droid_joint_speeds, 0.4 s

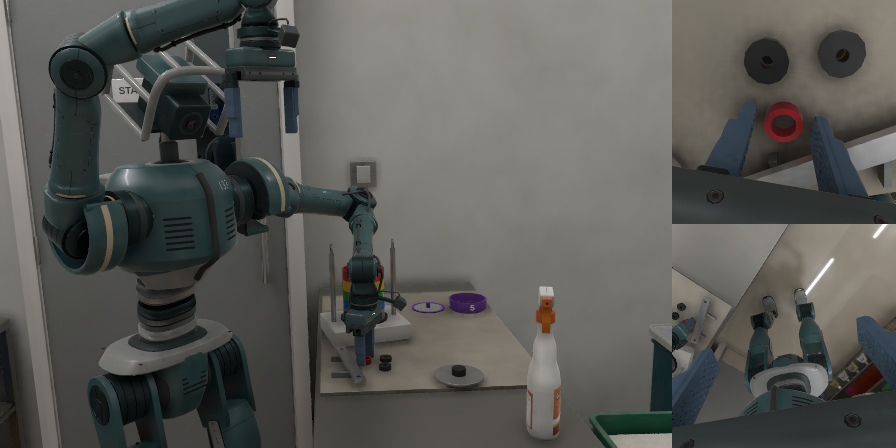R joints 156 8 -129 63 -24 106 -140, 408 -84 572, 0 0 -100, 0 -100 0, 110. L joints 35 78 -69 129 61 -72 69, 285 314 26, 0 0 -100, 27 -96 0, 43. Torso joints 490. Base. Camera 1156 -792 601, -64 75 -18, 76 64 -3

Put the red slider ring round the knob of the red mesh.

[0.00, 0.00, 0.00, 0.00, 0.00, 0.00, 0.00, 0.00, 0.00, 0.00, 0.00, 0.00, 0.00, 0.00, 0.00, 0.78, 0.000, 0.000, 0.000, 0.000]
